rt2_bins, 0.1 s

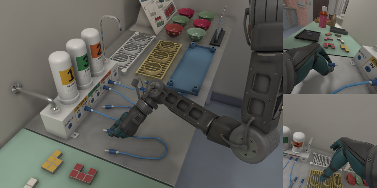R 461 -33 406, 8 5 -100, 96 -26 7, 96, tips 15 -12 123, 21 106 124, 4 106 125, -13 107 122. L 436 358 42, 70 16 -70, 22 -97 1, 2, tips 15 -34 123, 16 -59 124, 7 -44 63, -10 -42 56. Base. Camera 94 859 737, 31 -69 -65, -91 -41 0

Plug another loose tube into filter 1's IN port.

0 128 128 128 128 128 128 0 128 128 128 128 128 128 128 128 128 128 128 128 143 126 130 128 128 119 254 128 128 128 128 128 128 128 128 128 128 128 128 128 128 128
